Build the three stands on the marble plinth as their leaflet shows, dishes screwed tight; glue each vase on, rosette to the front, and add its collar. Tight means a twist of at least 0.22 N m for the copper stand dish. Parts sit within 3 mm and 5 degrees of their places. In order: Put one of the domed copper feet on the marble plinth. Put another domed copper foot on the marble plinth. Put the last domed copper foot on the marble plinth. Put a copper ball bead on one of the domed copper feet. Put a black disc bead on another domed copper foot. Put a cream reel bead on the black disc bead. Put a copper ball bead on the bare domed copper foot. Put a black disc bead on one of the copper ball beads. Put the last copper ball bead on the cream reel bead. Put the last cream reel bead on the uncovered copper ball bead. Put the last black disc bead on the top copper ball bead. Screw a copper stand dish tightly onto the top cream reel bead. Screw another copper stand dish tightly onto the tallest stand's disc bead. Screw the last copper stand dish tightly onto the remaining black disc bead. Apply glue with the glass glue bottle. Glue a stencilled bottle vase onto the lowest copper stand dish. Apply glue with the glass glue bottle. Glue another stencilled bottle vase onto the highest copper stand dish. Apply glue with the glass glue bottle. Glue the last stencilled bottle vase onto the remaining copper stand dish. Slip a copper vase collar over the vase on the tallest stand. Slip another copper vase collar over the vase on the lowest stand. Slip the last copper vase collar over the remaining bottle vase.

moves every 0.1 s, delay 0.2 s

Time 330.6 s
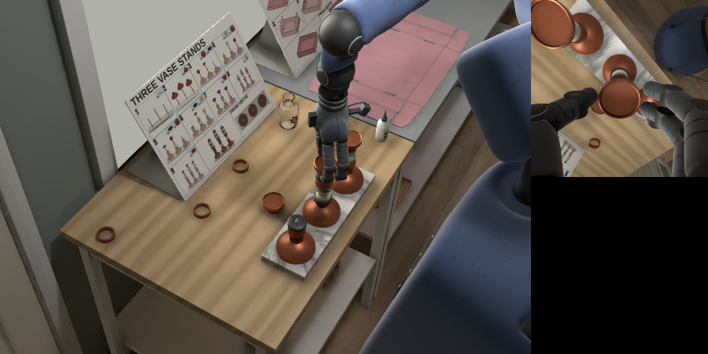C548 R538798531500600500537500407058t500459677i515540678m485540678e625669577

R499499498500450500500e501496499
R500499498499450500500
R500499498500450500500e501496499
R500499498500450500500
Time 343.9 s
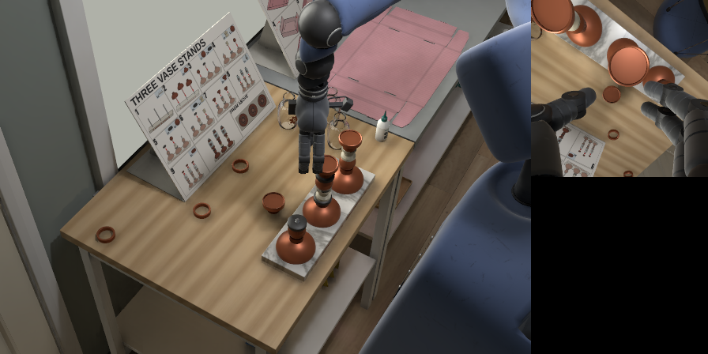C548 R526793534500600500516500401061t500457676i515541678m485541678e616665575

R484497503500453500500e487494496
R484497503500452500500e488494496
R484496503500452500500e489493496
R484497502500452500500e488493496
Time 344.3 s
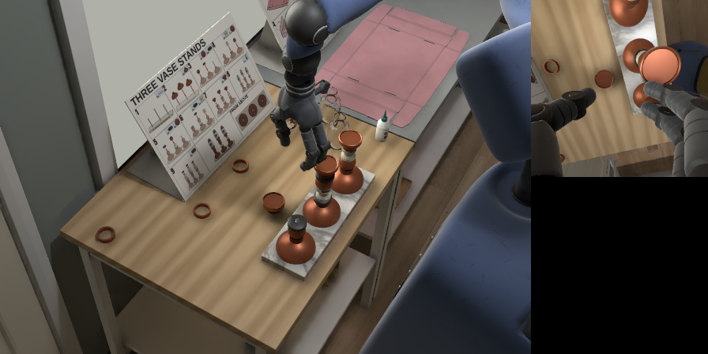C548 R519792536500600500576500435061t500457676i515541678m485541678e610662573

R485498503500453501500e488493495
R486502502500453501500e488496496
R487507502500453500500e486499497
R488517502500457500500e484506499
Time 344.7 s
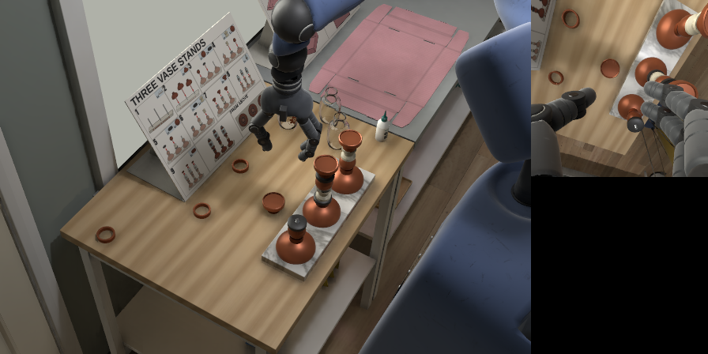C548 R513792537500600500600500498061t500457676i515541678m485541678e604658571

R489527501500464500500e483513502
R492544501500479501500e481525505
R494557500500492501500
R498562499
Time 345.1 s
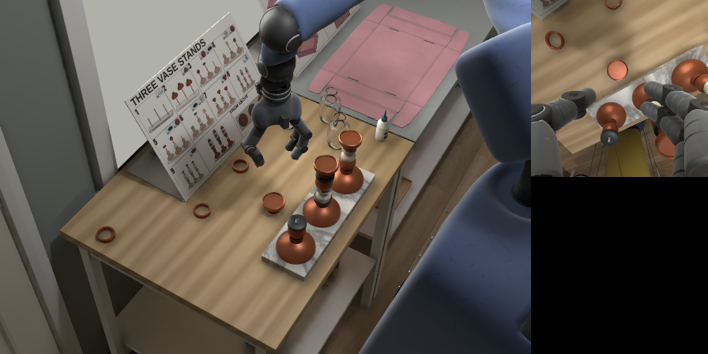C548 R508804539501600500589500546061t500457676i515541678m485541678e596662571

R500557498
R501544498e494542509
R500530498e502540510
R500514498e505526507
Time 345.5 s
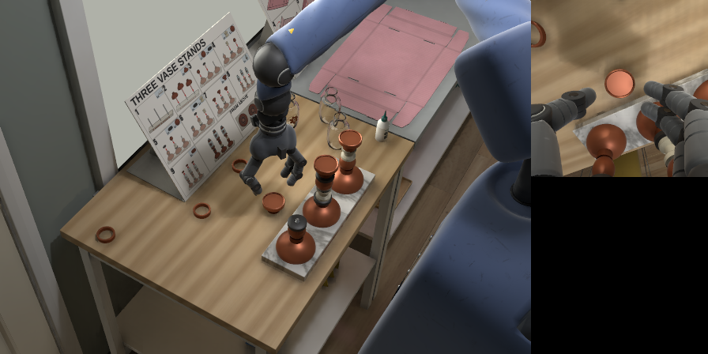C548 R508827539501600500588499548061t500457676i515541678m485541678e589680574

R500504498
hold
R500498499
hold
